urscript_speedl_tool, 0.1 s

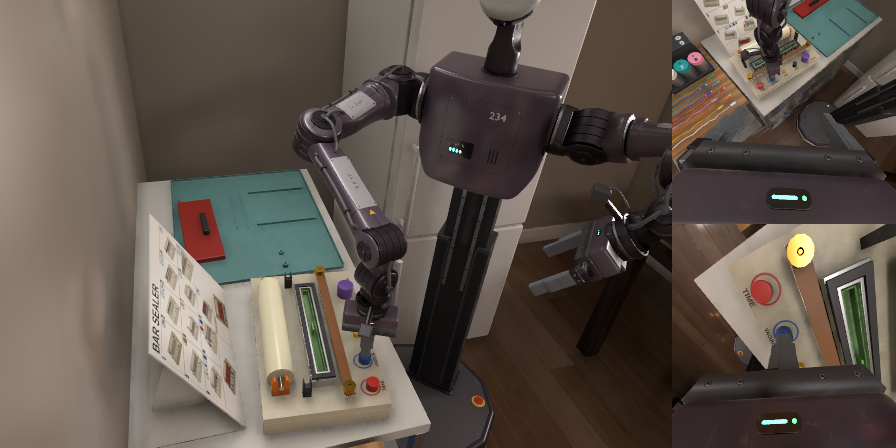R 118 860 769, 0 100 0, -99 0 13, 0. L 390 542 684, -59 74 33, 49 0 87, 110. Base. Camera 1830, 4 57 82, 100 -6 0

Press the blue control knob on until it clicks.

speedl(in_tool([-0.001, 0.002, 0.015, 0.00, 0.00, 0.00]), a=5) # right
rq_move(255) # right
speedl(in_tool([0.000, 0.000, 0.000, 0.00, 0.00, 0.00]), a=5) # left
rq_move(0) # left
set_base([0.000, 0.000, 0.00])
